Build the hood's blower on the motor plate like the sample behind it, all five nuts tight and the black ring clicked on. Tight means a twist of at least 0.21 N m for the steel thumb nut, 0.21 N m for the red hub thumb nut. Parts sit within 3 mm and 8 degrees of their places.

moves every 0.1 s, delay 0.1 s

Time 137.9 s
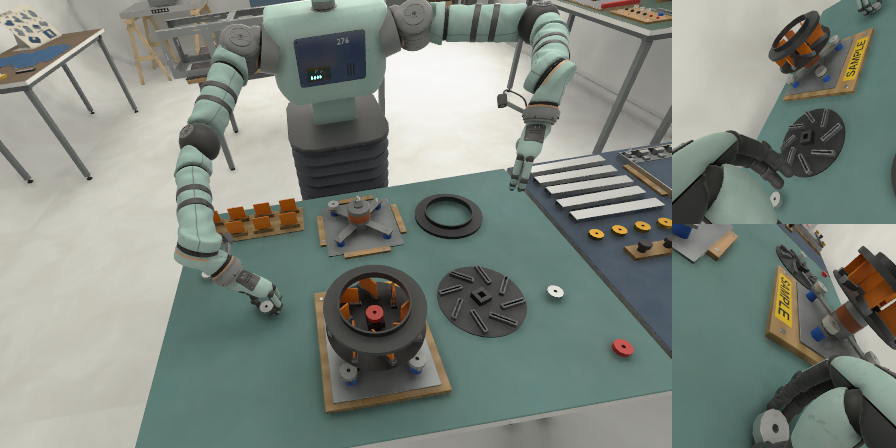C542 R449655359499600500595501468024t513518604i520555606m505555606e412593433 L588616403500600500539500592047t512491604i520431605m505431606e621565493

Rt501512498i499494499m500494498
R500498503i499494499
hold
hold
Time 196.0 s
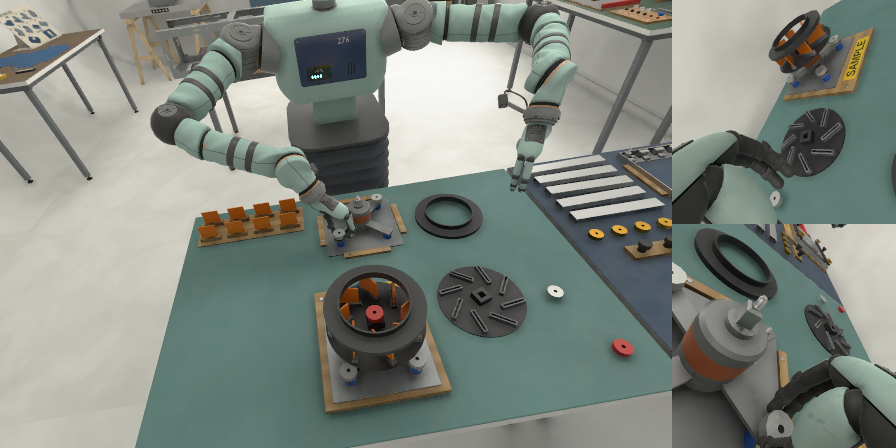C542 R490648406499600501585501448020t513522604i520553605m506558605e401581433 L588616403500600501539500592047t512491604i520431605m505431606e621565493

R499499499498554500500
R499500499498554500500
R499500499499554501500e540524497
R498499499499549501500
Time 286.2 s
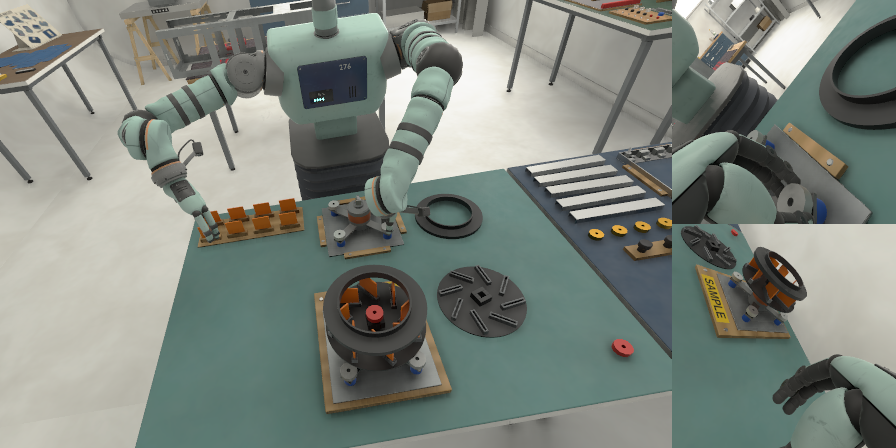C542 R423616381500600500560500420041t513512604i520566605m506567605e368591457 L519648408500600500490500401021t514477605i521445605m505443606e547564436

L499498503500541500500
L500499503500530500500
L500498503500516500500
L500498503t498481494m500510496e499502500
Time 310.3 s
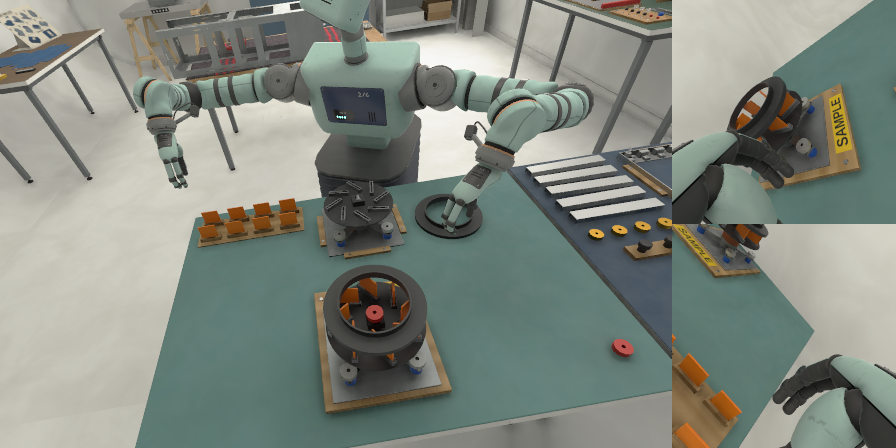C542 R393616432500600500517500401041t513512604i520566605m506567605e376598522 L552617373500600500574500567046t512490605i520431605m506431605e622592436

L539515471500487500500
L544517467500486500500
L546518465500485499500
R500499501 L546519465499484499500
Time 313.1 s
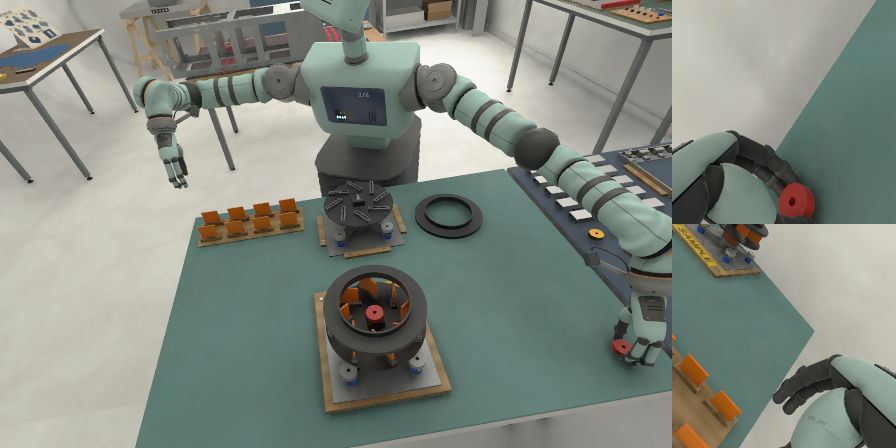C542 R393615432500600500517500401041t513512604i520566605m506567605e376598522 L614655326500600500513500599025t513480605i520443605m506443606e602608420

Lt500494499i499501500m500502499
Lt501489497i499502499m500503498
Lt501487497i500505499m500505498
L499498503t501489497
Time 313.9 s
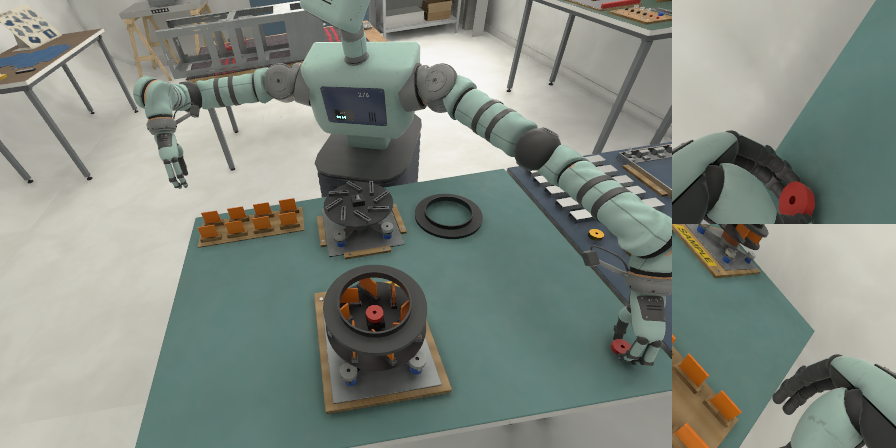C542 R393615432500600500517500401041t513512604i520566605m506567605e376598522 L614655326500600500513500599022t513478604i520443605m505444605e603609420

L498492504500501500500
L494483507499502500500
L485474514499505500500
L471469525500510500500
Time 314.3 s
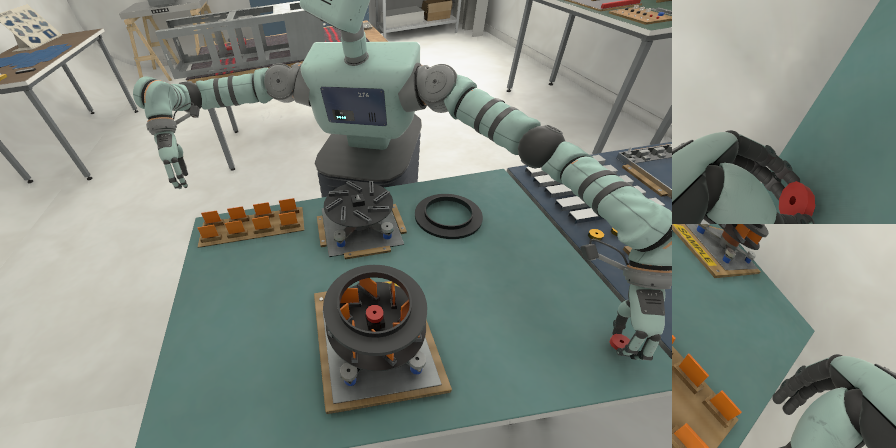C542 R393616432500600500517500401041t513512604i520566605m506567605e376598522 L612651328500600500516500599022t513479604i520443605m505445605e606609422

L461469533500513500500
L456472537500514500500
L454474538501515501500
L454475538501516501500
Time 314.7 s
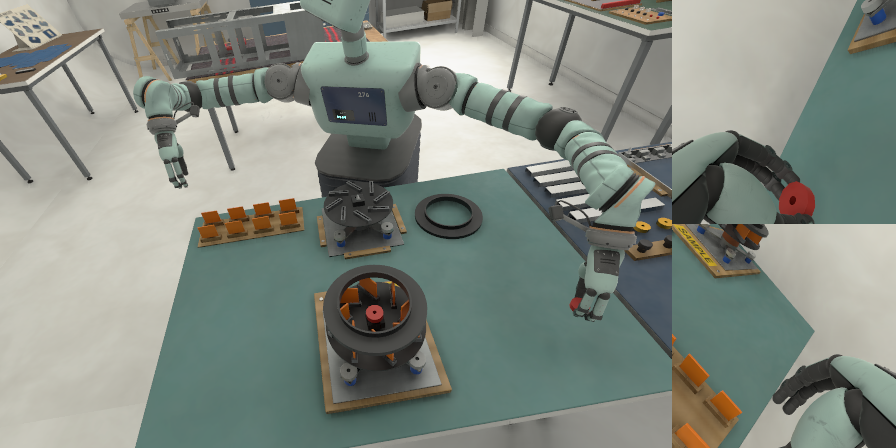C542 R393615432500600500517500401041t513512604i520566605m506567605e376598522 L595638341501600499534501594022t513479605i520443605m505445605e619605433

L454475538501516501500e509482509
L455475538501515501500e505482505
L455475538501515501500e501487501
L454475538501516501500
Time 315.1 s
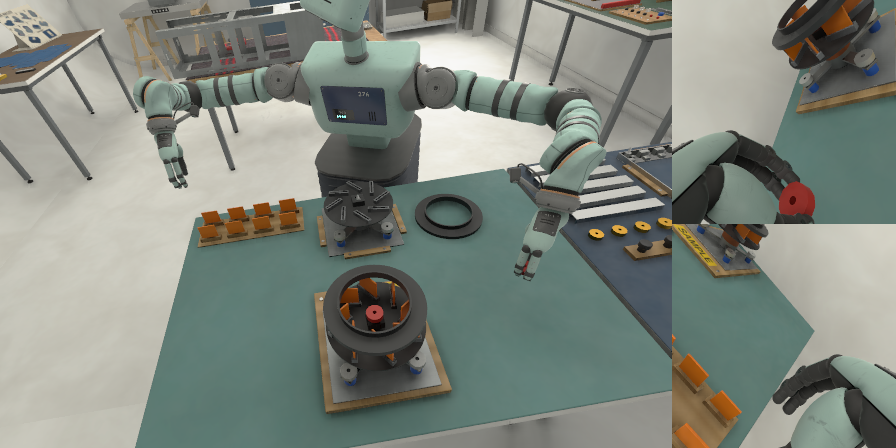C542 R393615432500600500517500401041t513512604i520566605m506567605e376598522 L574628357501600499554500584022t513479605i520443605m505445605e624597438

L455475537501515501500t500489497i499506498m501504498
L456476536501515501500
L462479531500513501500
L473484523500509501500
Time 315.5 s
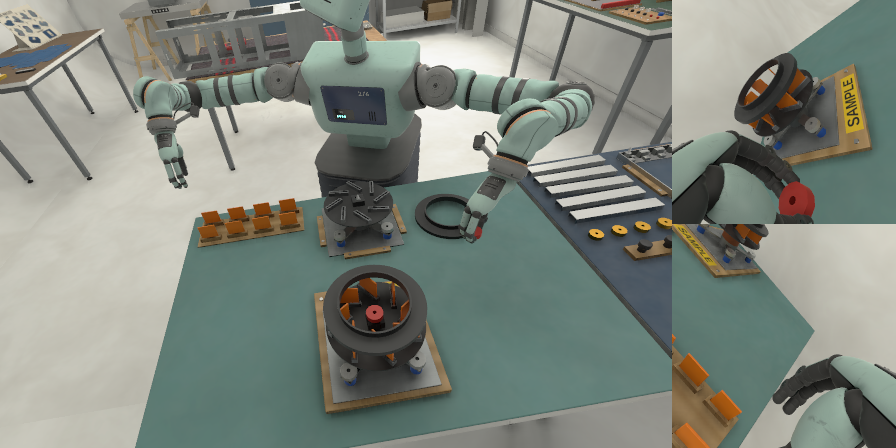C542 R393616432500600500517500401041t513512604i520566605m506567605e376598522 L554619372501600500572499570022t512479604i520444605m506444605e623592437

L484489514501506501500
L494494506
hold
hold
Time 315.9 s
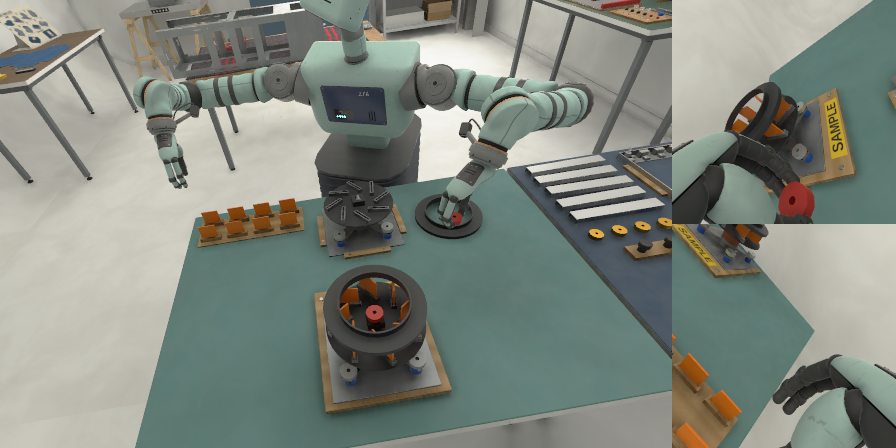C542 R393616432500600500517500401041t513512604i520566605m506567605e376598522 L548615376501600500576499565022t512479604i520444605m506444605e621592435

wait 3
L501499500
hold
hold
Lt502489498
hold
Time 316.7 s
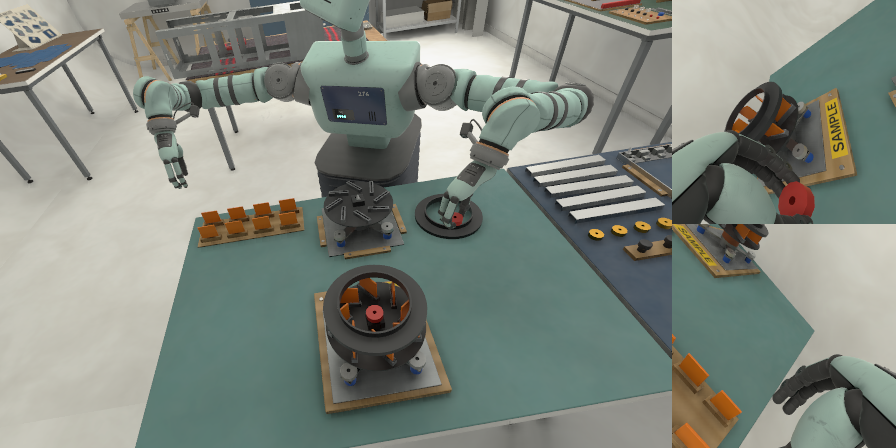C542 R393616432500600500517500401041t513512604i520566605m506567605e376598522 L548616376500600500576500565022t512479604i520444605m506444605e621592435

B500499504
B502494514
B504488528
B505482543
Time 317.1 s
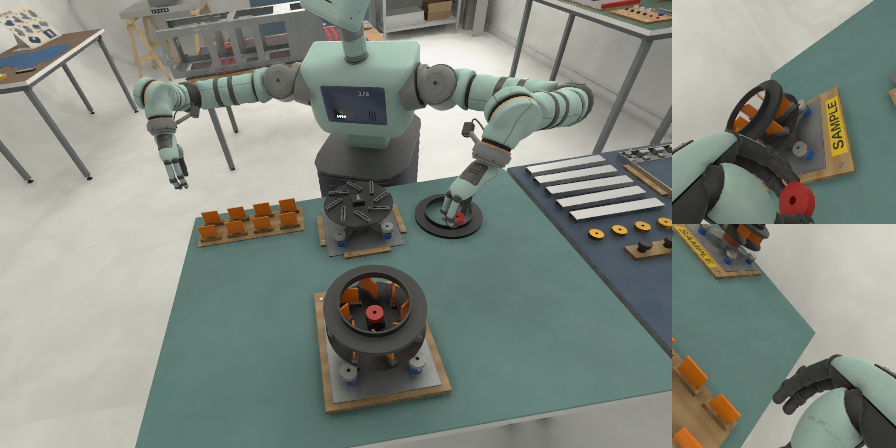C542 R394615430500600500518500402041t513512604i520566605m506567605e375598519 L551616377500600500575500566022t512479605i520444605m506444605e622592437

B507478555
B508474563
B509472568
B510471571
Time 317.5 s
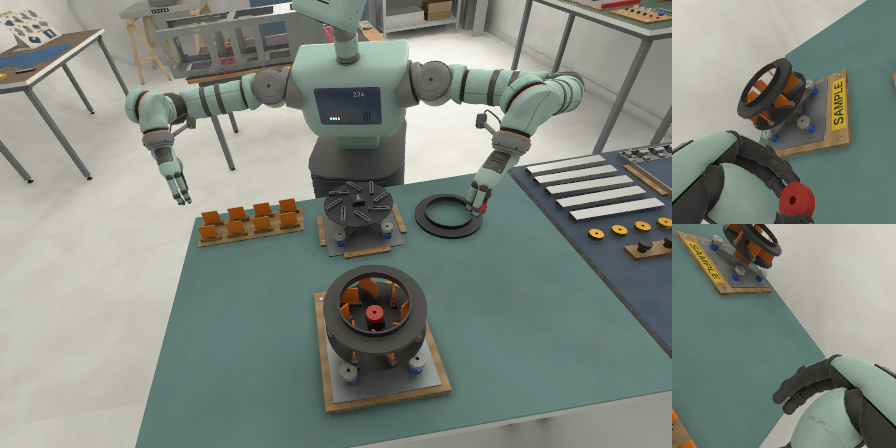C542 R401615412500600500534500406041t513512604i520566605m506567605e368598497 L564615384500600500564500577022t512479605i520444605m506444605e625592455

B510472569
B508474564
B507478555
B506483544
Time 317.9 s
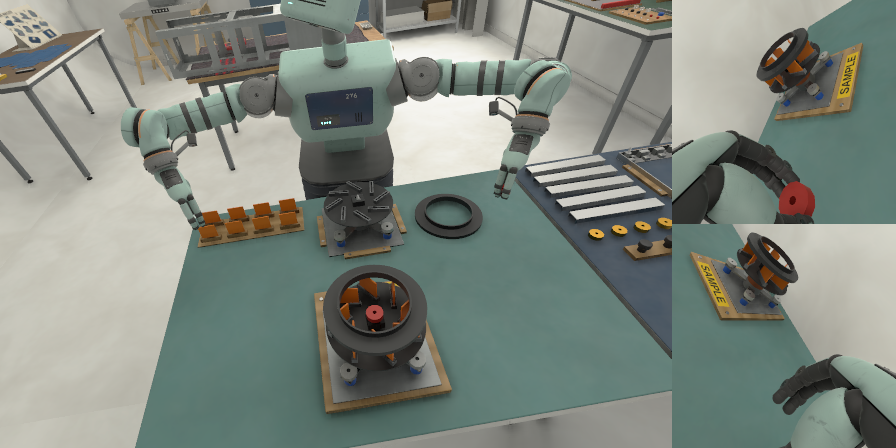C542 R415616390500600500552500415041t513512604i520566605m506567605e365598467 L579616396500600500547499588022t512479605i520444605m506444605e625592479

B504488529
B501494514
hold
hold
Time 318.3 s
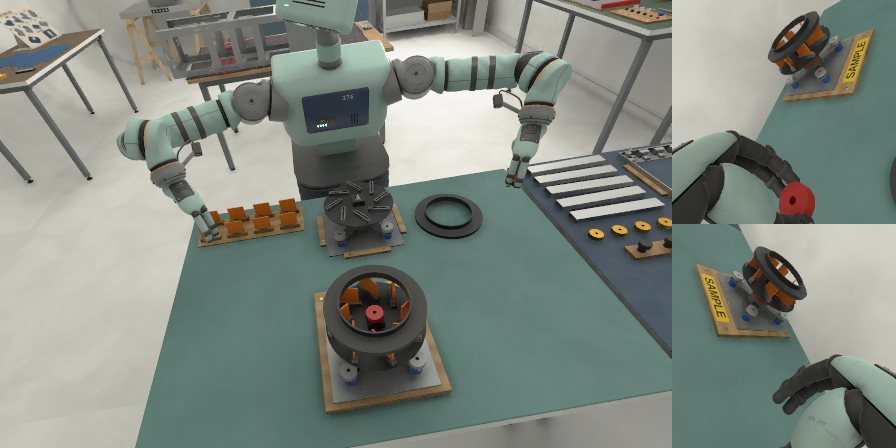C542 R423616381500600500560500420041t513512604i520566605m506567605e366598453 L586616403500600500538499593022t512479605i520444605m506444605e623592490

hold
hold
Lt503488497m499504499
hold
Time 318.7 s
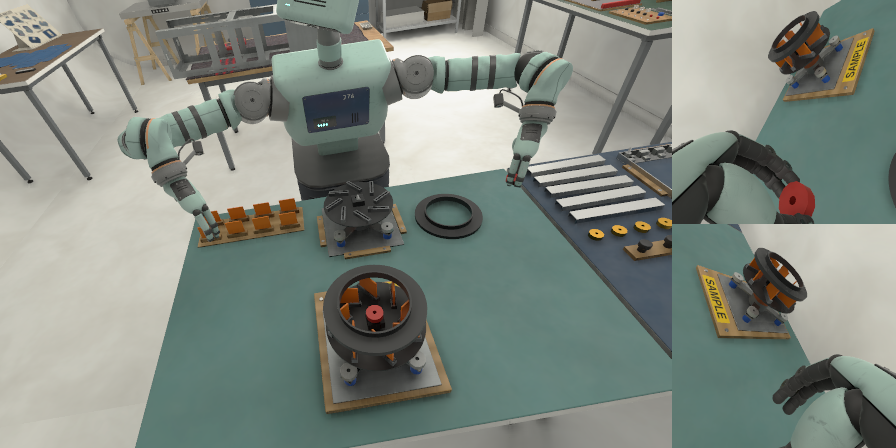C542 R423615382500600500560500420041t513512604i520566605m506567605e366598453 L586616404500600500538500593022t512479605i520444605m506444605e623592490

hold
hold
hold
L490499504500503500500t500489497
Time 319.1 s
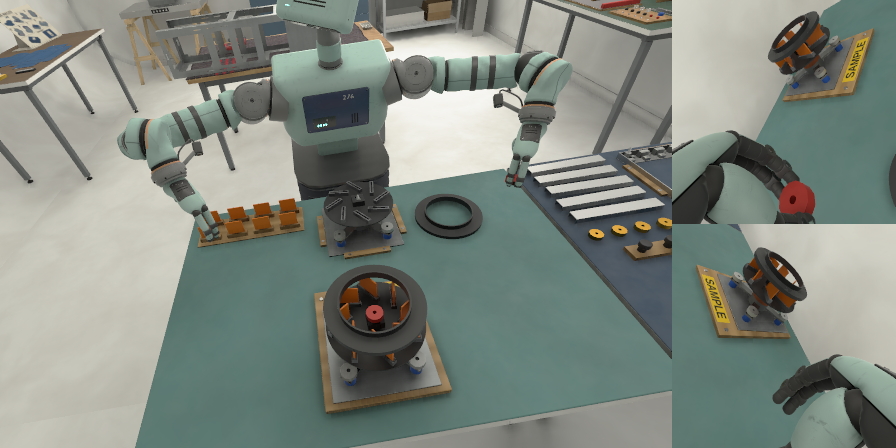C542 R423615382500600500560500420041t513512604i520566605m506567605e366598453 L586615404500600500538500593022t514478605i521443605m505444605e623592490

L477500506500507500500t500493498i499505499m501503499
L462500509500511500500
L450500513500515500500
L445501514500517501500t500491498
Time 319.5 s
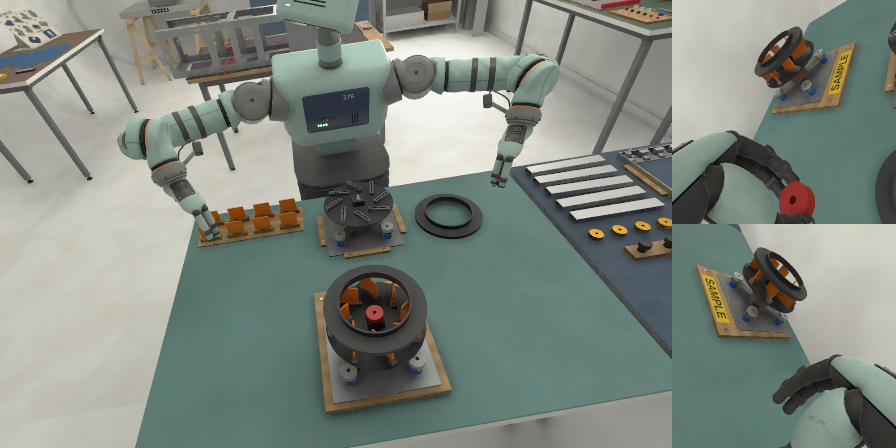C542 R423616382500600500560500420041t513512604i520566605m506567605e366598453 L577616405500600500547499588022t513479604i520443605m506444605e623593486

L443501514500517501500t501490498i499505499
L442501515500518501500t501489497i499506498m499504499
L441501515500518501500t501488497
L441501515500518501500e476514460
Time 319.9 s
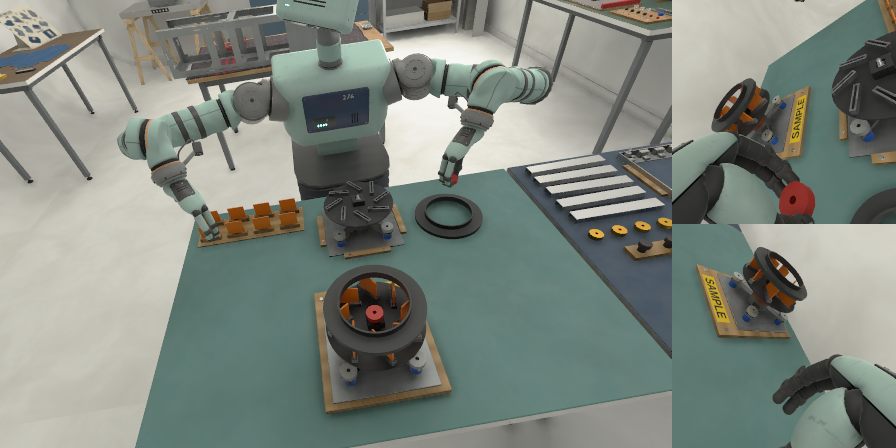C542 R423616382500600500560500420041t513512604i520566605m506567605e366598453 L552617411500600500568500573022t513479604i520443605m506444605e618598474

L441501515500518501500t501489498e471514459
L441501515500518501500e467512459
L442502515500517501500e463510461
L445506514500517500500e461511465
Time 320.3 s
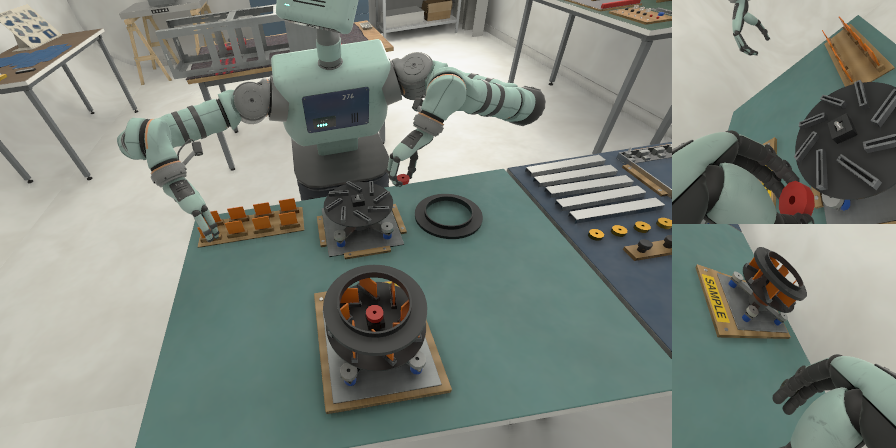C542 R423616382500600500560500420041t513512604i520566605m506567605e366598453 L526618416500600500585500553022t513478604i520443605m505444605e607602456

L449509513500516501500e461513470
L463512510500511501500e471515481
L480513506499506501500
L492508503
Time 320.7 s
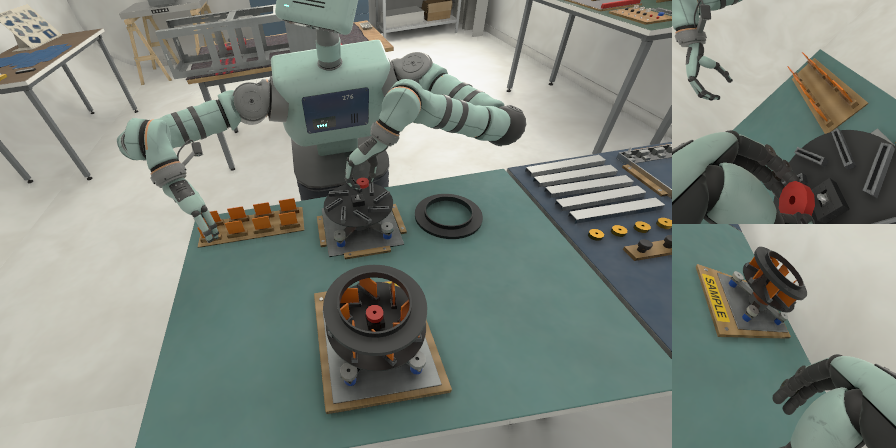C542 R422616381500600500560500420041t513512604i520566605m506567605e366598453 L504622420501600500594499533022t513478605i520443605m505444605e592606443

L499502502500501501500
hold
hold
hold
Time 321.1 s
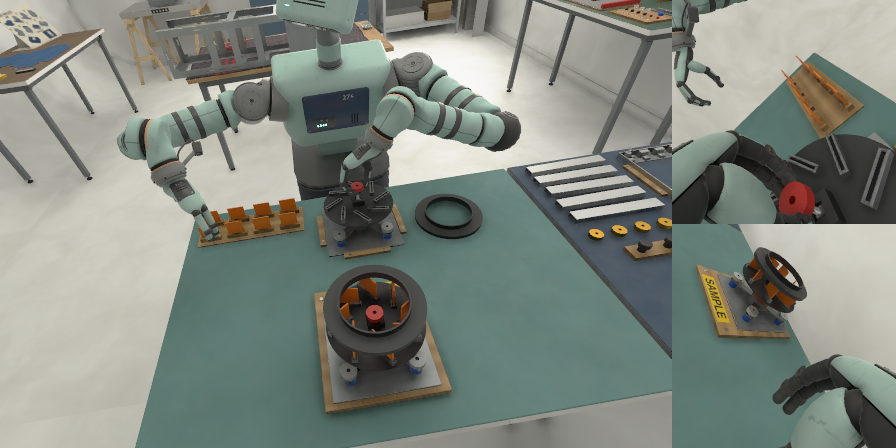C542 R423616382500600500560500420041t513512604i520566605m506567605e366598453 L502625421500600500595500530022t513478605i520443605m505444605e590609443

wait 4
R501499501 L502499501
hold
Re501499500 L501499501e499501504
Re502497501 Le498499506
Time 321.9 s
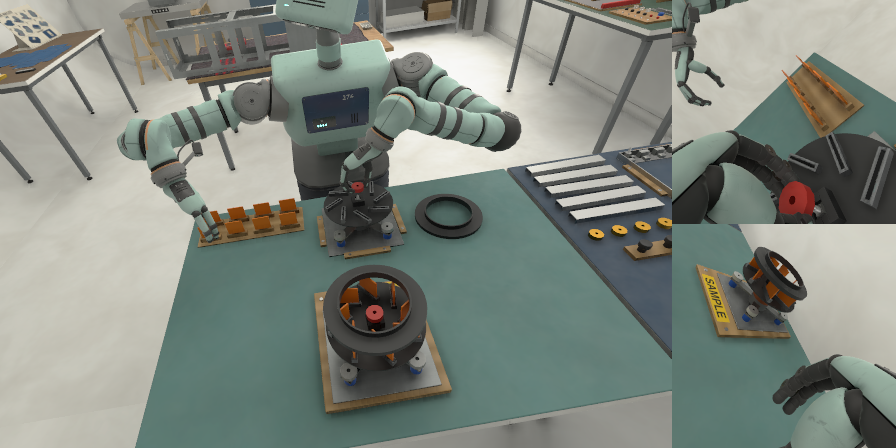C542 R423616381500600500560500420041t513512604i520566605m506567605e366598453 L503625421500600500595500530022t513478605i520443605m505444605e591609443

R500499502e502496501 Le499498508
Re502496501 L501501502t500489497e499499509
R501500501e503494502 Le498497510
Re503494502 Le498496511
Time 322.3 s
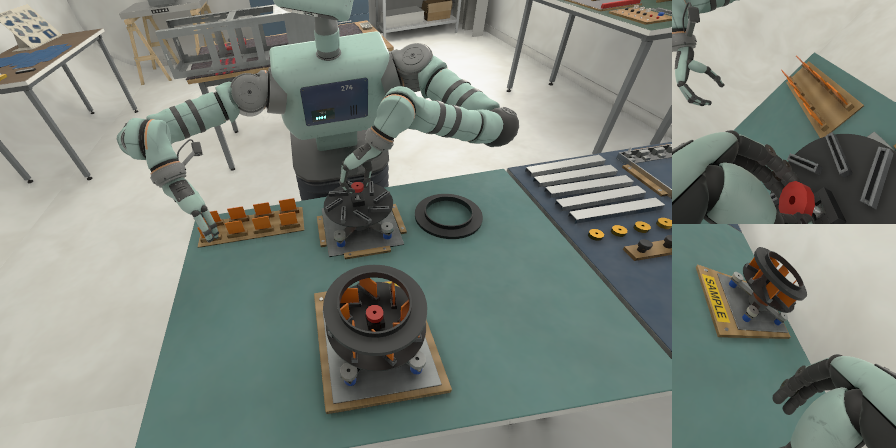C542 R422616382500600500560500420041t513512604i520566605m506567605e366596455 L503625421500600500595500530022t512478605i520443605m505444605e590608446

Re504493503 Le497496512
Re504492503 Le497495513
Re504492503 Le497494513
Re504492503 Le497494513
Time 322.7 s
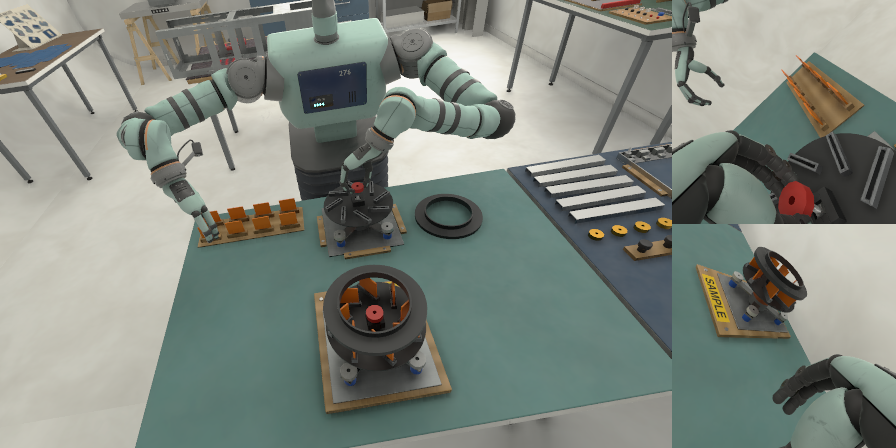C542 R423616382500600500560500420041t513512604i520566605m506567605e367592457 L503625421500600500595500530022t512478604i520443605m505444605e589605451

Re505492503 Le496493513
Re505492503 Le496492513
Re505491503 Le496492513
Re505491503 Le495491512
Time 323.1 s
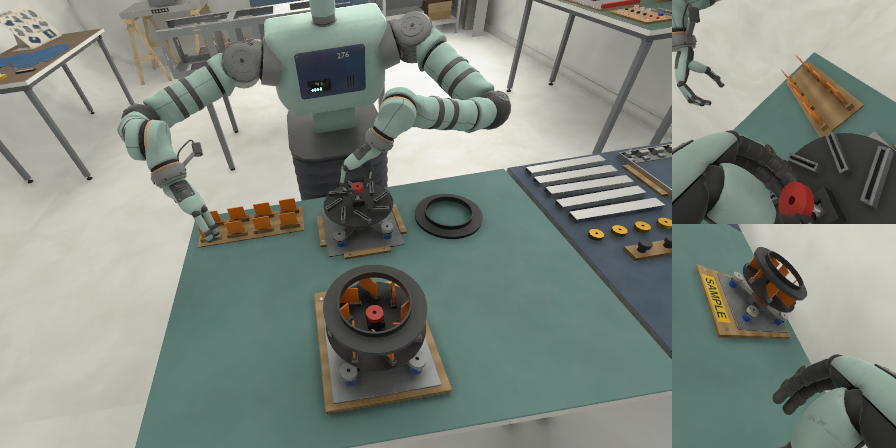C542 R423616381500600500560500420041t513512604i520566605m506567605e368588459 L503625421500600500595500530022t512478604i520443605m505444605e588602457

Re505491503 Le495490512
Re506491503 Le495490512
Re506491503 L500498501e495490512
R501498501e506490503 Le495490511
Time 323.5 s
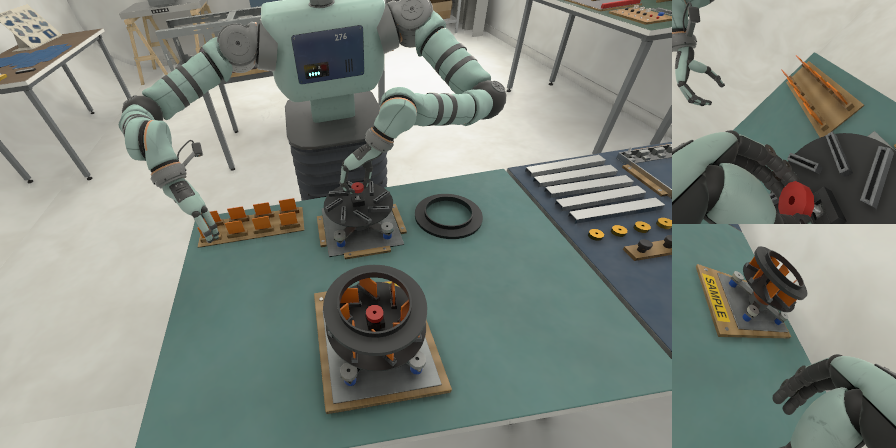C542 R423616381500600500560500420041t513512604i520566605m506567605e370584461 L502625421500600500595500530022t512478604i520443605m505444605e586597462

R500498502e506490503 Le495490511
Re506491503 Le495491510
R501498501e505493501 Le496492507
R501498501e504495500 Le497494505
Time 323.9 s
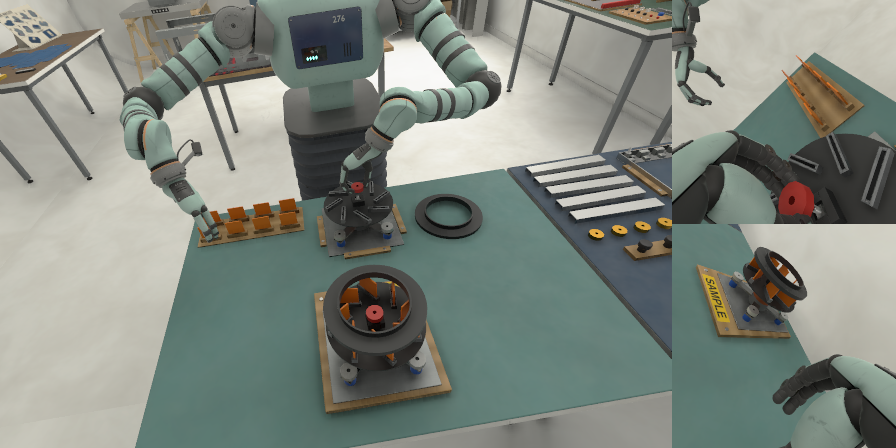C542 R422616382500600500560500420041t513512604i520566605m506567605e372579463 L502625421500600500595500530022t512478604i520443605m505444605e584593467

Re503496500 L501498501
hold
R501497501
hold
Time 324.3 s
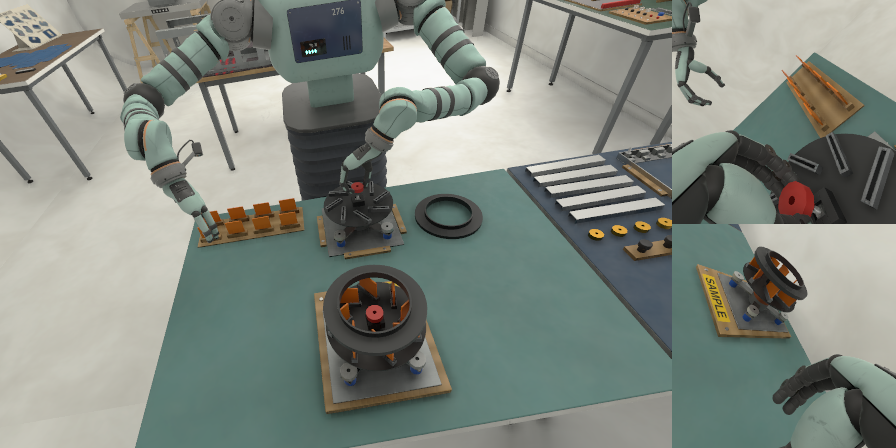C542 R423616382500600500560500420041t513512604i520566605m506567605e373577464 L502625421500600500595500530022t512478604i520443605m505444605e583591469

hold
hold
L501503502
L501509502
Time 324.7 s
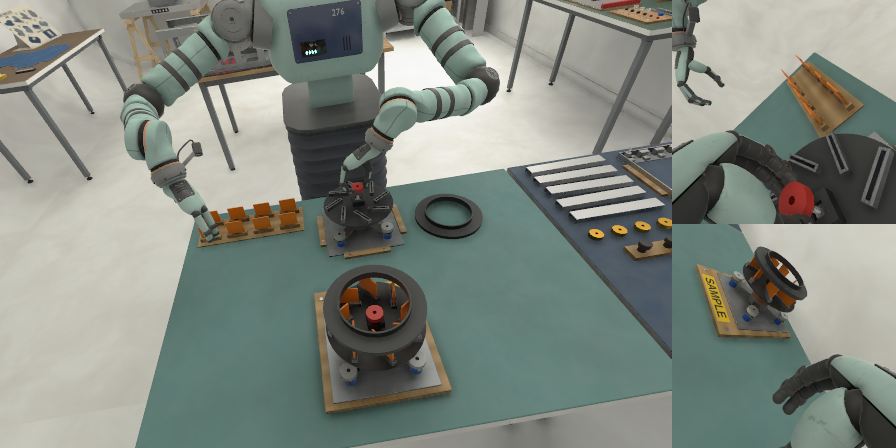C542 R423616382500600500560500420041t513512604i520566605m506567605e373578464 L502625421500600500595500530022t512478604i520443605m505444605e583591469

L501510501t502489497m501505498
L500508501
L500504501
hold
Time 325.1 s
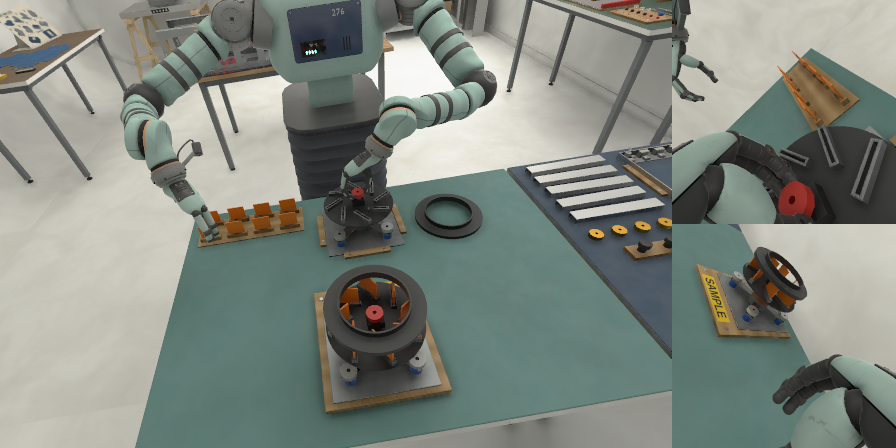C542 R423616382500600500560500420041t513512604i520566605m506567605e373577464 L502630421500600500595500530022t512478604i520443605m506444605e583593470

hold
L501498502500508500500
L501498501500518500500
L501499501500532500500
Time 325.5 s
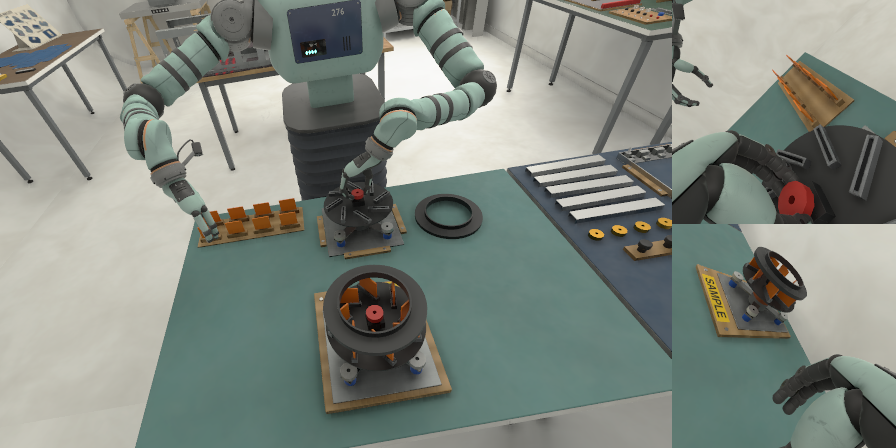C542 R422616382500600500560500420041t513512604i520566605m506567605e373577464 L502630421500600500597500522022t512478604i520443605m506444605e582593470

L501499501500545499500e477487481
L500498501500551500500t502490498i498507499
L500498502500552500500
L500499502500552500500
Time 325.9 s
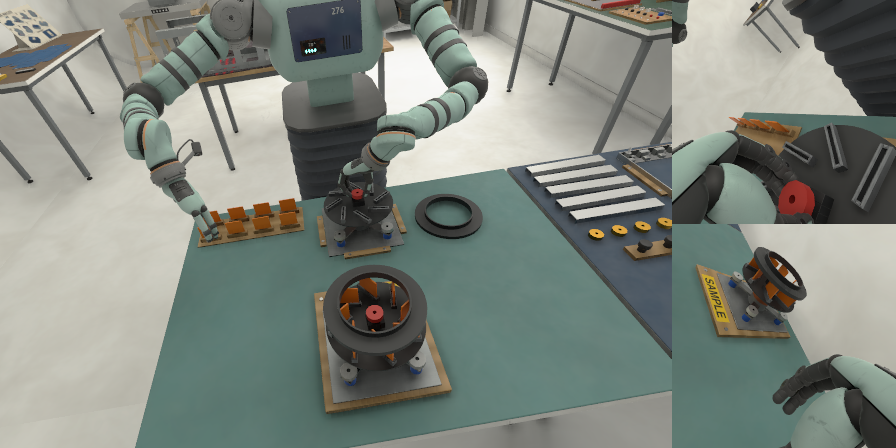C542 R422616382500600500560500420041t513512604i520566605m506567605e373577464 L502630421500600500590500457022t513478604i520443605m506444605e574588462

L501498501500552500500
L501498502499552500500
L501499502499552500500
L501499502500552500500
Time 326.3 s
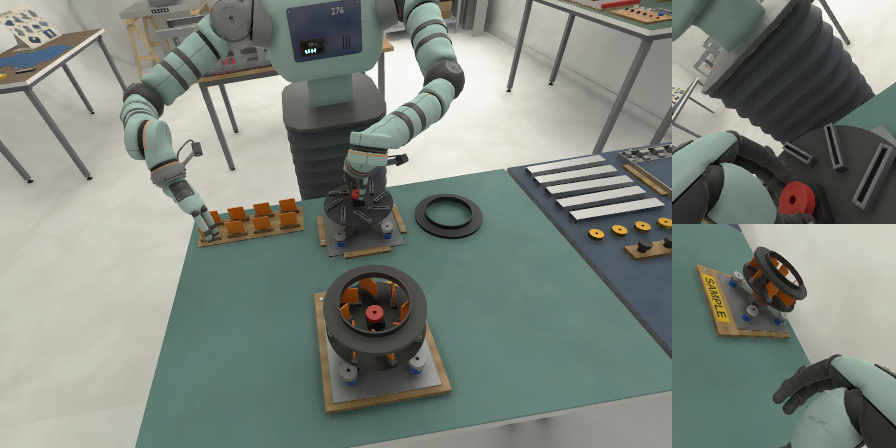C542 R422616382500600500560500420041t513512604i520566605m506567605e373577464 L502630421499600500533500405022t514479605i519443605m506444605e557579452

L501498502500552499500e463480494
L501498502499552499500e471477494
L501498501499552500500e479477494
L501499501499551500500t499489497m500504499e487480496
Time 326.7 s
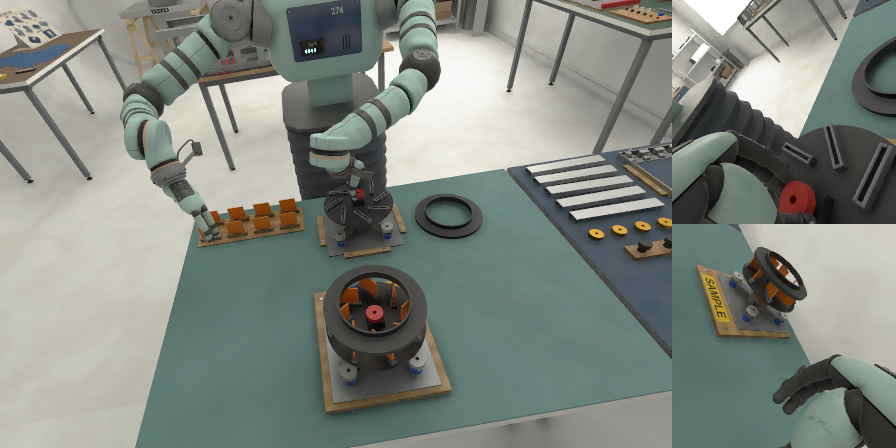C542 R422616382500600500560500420041t513512604i520566605m506567605e373577464 L502630421500600500455500411022t514478605i519443605m506444605e542571449

L501499501499551500500e494485497
L502499501500552500500e501490497
L501499502500552500500e508494497
L501499502500552500500
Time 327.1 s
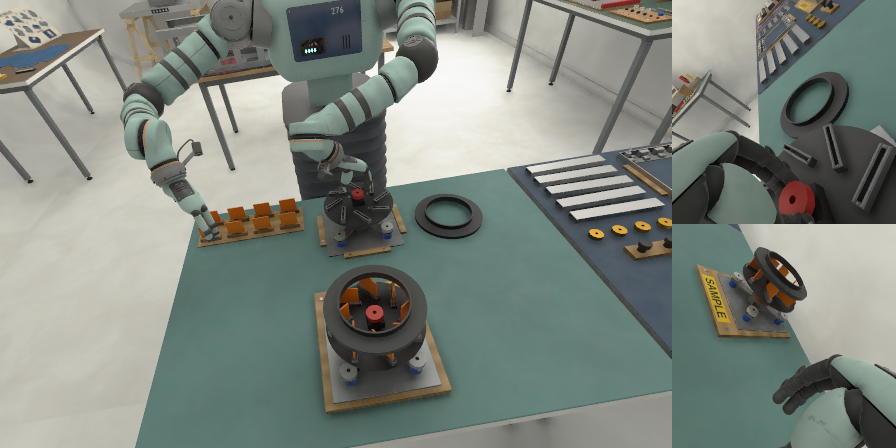C542 R423616382500600500560500420041t513512604i520566605m506567605e373577464 L502630421500600500405500468022t513478604i519443605m506444605e539564447

L501499502500550500500
L501499502500540500500
L501498501500528501500
L501498501500515501500
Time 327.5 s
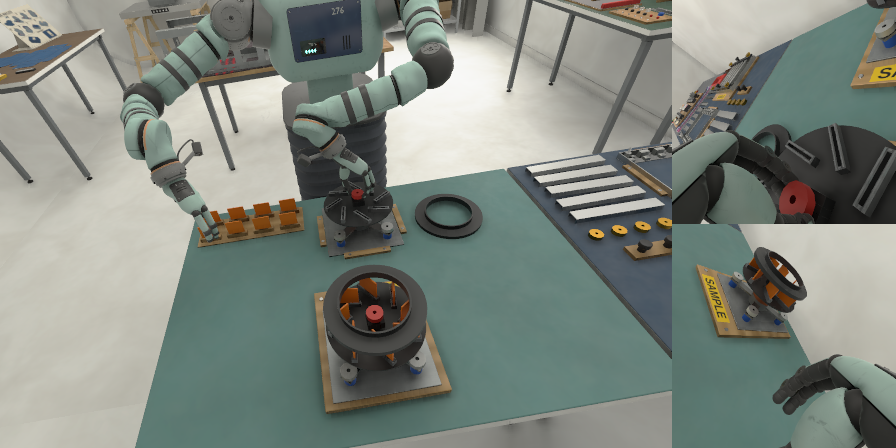C542 R423616382500600500560500420041t513512604i520566605m506567605e373577464 L502630421501600500406501534022t513478604i519443605m506444605e548568447

hold
hold
Lt500492498i500505499m500504499
L501499500t500497500i500502500m500501500
L501499500500498500500t500501500i500499500m500499500
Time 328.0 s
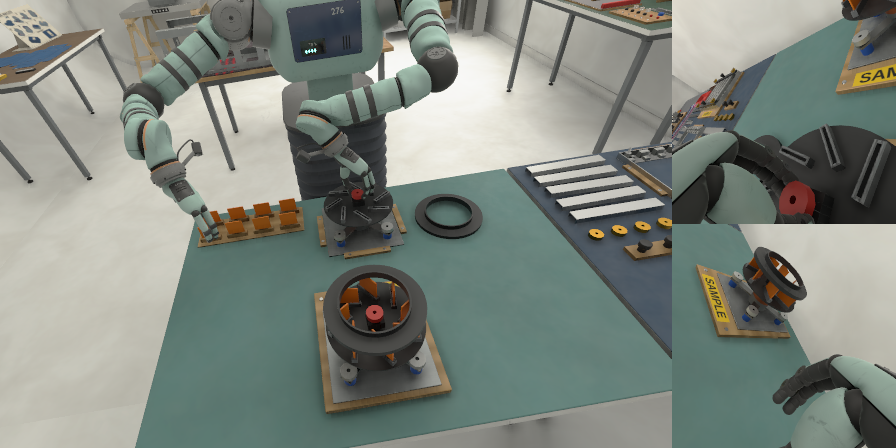C542 R422616382500600500560500420041t513512604i520566605m506567605e373577464 L502630421500600500409500542022t513478604i520443605m506444606e551571448

L501499501500497500500t500501500
L500499501500494500500t500501500i500497500m500498500
L500498500500489500500t500502500i500497500m500497500
L501498501500477500500t500505500i500494500m500493500
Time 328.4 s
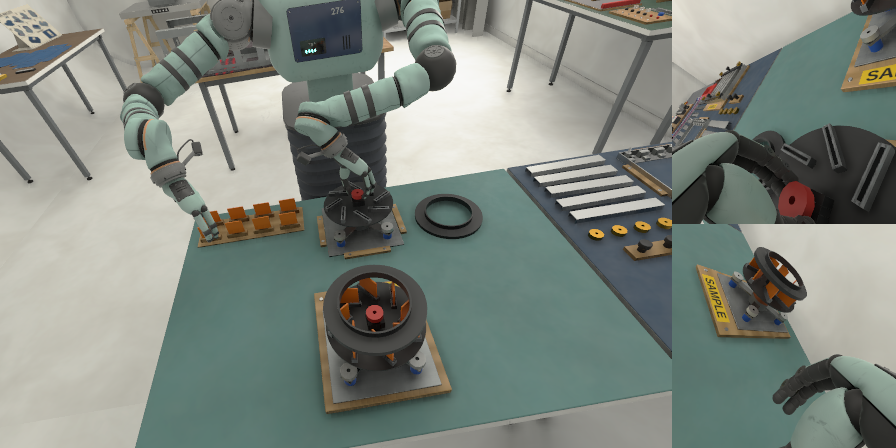C542 R423616382500600500560500420041t513512604i520566605m506567605e373577464 L502630421500600500406500535026t513480605i520441606m506442606e550570448

L501499502500464500500t501506500i500496500
L501498501500456500500t500504500
L501498501500452500500t500501500m500499500
L501498501500450500500
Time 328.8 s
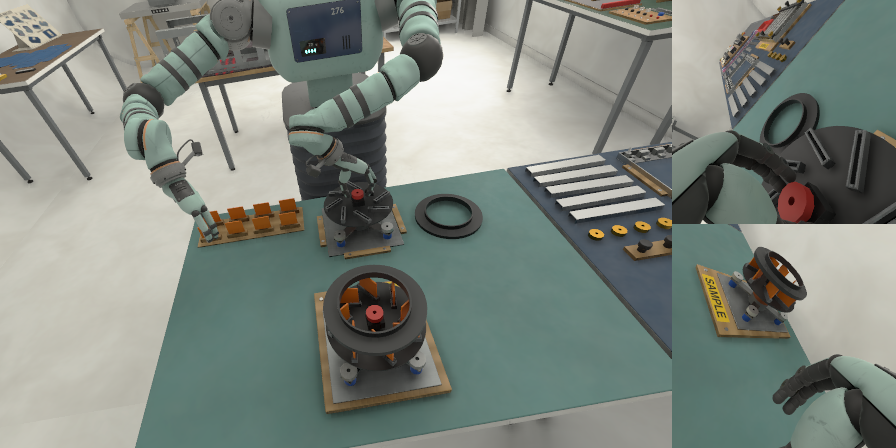C542 R422616382500600500560500420041t513512604i520566605m506567605e373577464 L502630421500600501402500480037t513486605i520436606m506436606e541563446

L501498501499450501500
L501498501499450501500
L502498502500450500500
L502498502501450500500e515509500
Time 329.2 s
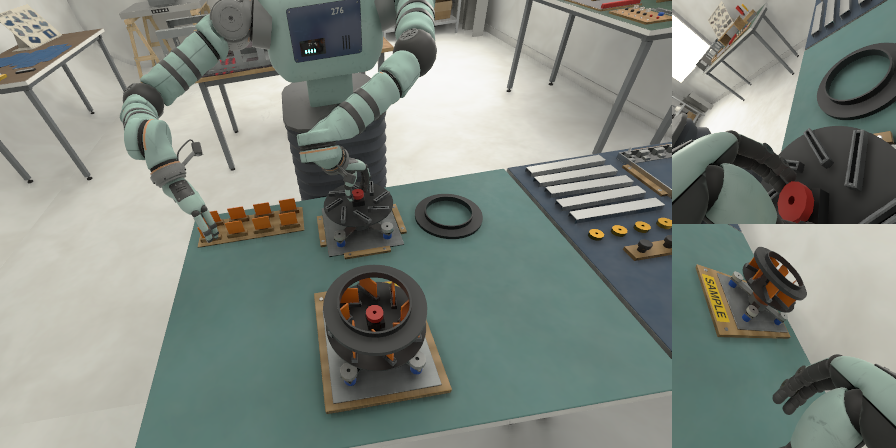C542 R423616382500600500560500420041t513512604i520566605m506567605e373577464 L502630421500600500444500417036t513485605i520436606m506436606e538560446

L501499501500450501500e526517501
L501499501500450500500e535521504
L502499502500450500500
L502499502500450500500
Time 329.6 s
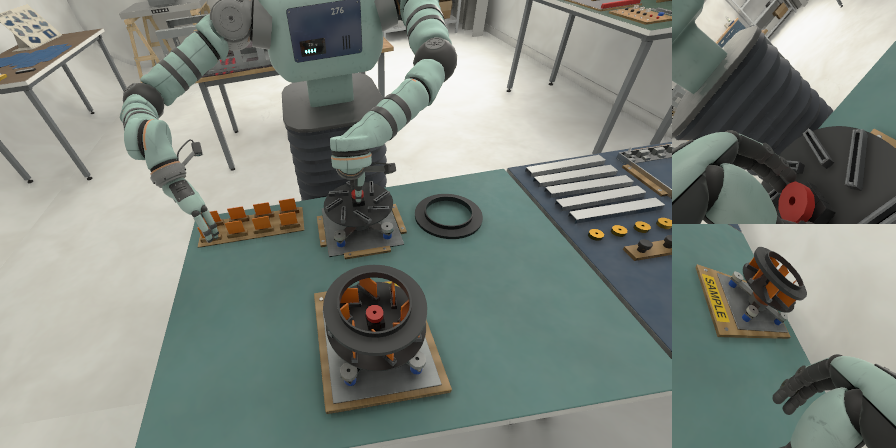C542 R423616382500600500560500420041t513512604i520566605m506567605e373577464 L502630421500600500517500402036t513485605i520436606m506436606e549566447

L501498501500450501500
L501498501499450501500
L501499501499450500500
L501499502500450500500e539496514
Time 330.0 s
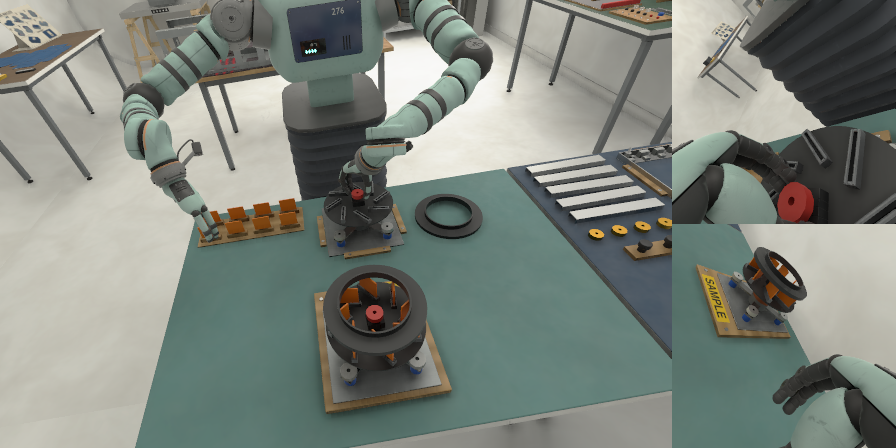C542 R423616382500600500560500420041t513512604i520566605m506567605e373577464 L502630421501600500581499441036t513485605i520436606m506436606e569569451

L501499502499450501500
L501499502499451500500
L501499502499452500500
L500499503499455501500e513496506
